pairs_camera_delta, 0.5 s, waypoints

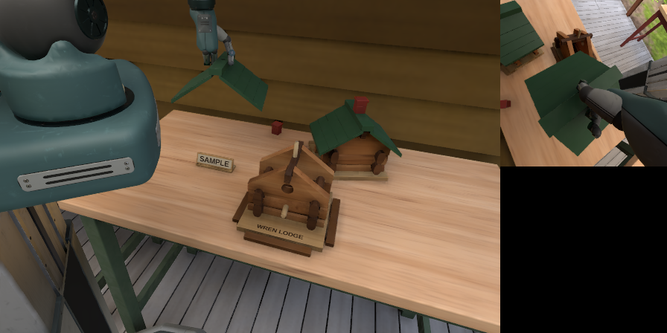R -105 -292 845, -6 31 95, 4 95 -31, 0, tips 66 89 72, 23 50 73, 6 34 82. Base. Camera 1375, 2 -82 -57

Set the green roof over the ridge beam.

position x=+78 y=+38 z=-65 rotation rx=-0.6 ry=+5.1 rz=+3.6 thumb thumb_x=-17 thumb_y=+4 thumb_z=-2 index index_x=+0 index_y=+0 index_z=+1 middle middle_x=+0 middle_y=+0 middle_z=+0
